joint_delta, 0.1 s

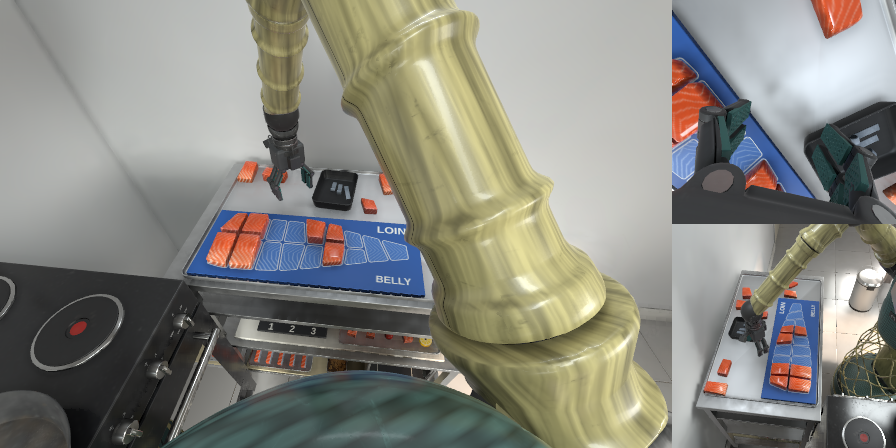R joints 136 -9 -3 97 13 -40 -17, 786 -167 84, 0 0 -100, 20 -98 0, 89. Torso joints 627. Base. Head -23 46. Camera 124 -31 616, 64 -27 -72, -39 -92 0

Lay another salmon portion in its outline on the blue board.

R447468454395555439645500 B500500500 E499500
